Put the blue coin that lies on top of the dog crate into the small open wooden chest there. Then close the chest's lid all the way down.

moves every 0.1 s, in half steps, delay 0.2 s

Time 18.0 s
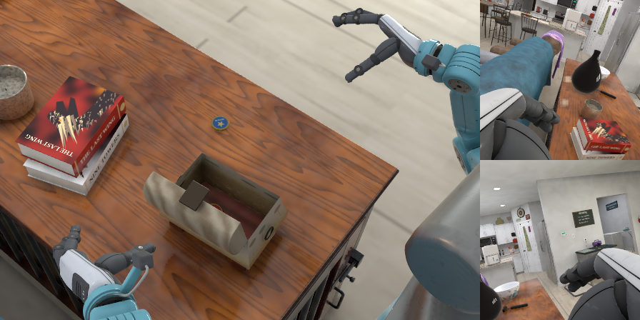C555 R557702456412547501485469594096t515488623i521606624m504606625e635754436 L460705355524556579597492476096t515512623i521394624m504394625e482736269

hold
R500502500 L500498500
R498510501e496510501 Le495502504
R497518503e491520502 L500498500e489506509
R495530504499500498500e490528504 Le486508512
R494538505e493534504 Le483510514
R494546505499500498500e495540504 Le482512516
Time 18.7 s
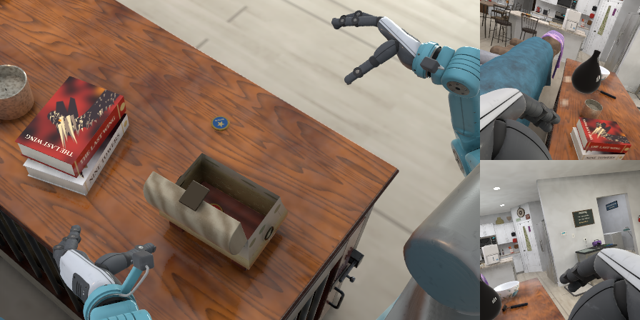C555 R557704456412547501485469594096t515488623i521606624m504606625e634756436 L460705355524556579597492476096t515512623i521394624m504394625e481737270

R492550507497500497500e497542505 Le480512517
R491550508497500497500e497540505 Le480510517
R491548508497500497500e495540504 Le482510519
R492544507e495538504 L500500500e483510517
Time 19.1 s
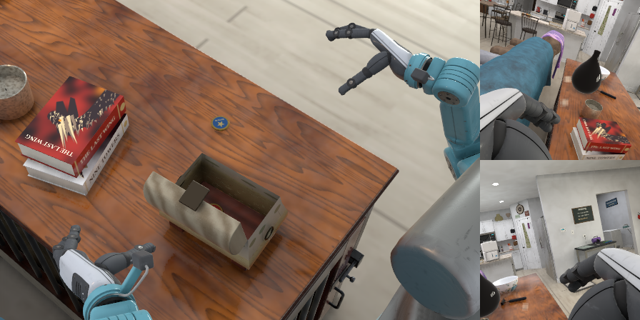C555 R555713457412548501484471594096t515488623i521606624m504606625e633764437 L460705355524556579597492476096t515512623i521394624m504394625e477739273

R494538505499500498500e497532503 Le488508513
R495528504499500498500e498522501 L500502500e489506509
R497518503e498512501 Le495504504
Re500506500
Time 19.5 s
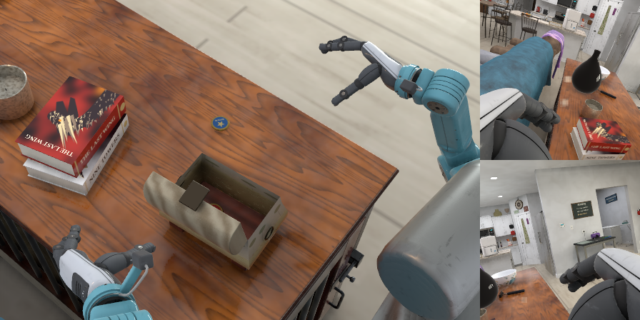C555 R554723459413550500484472595096t515488623i521606624m504606625e632772437 L460705355524556579597492476096t515512623i521394624m504394625e474741277

R500502500
hold
hold
hold
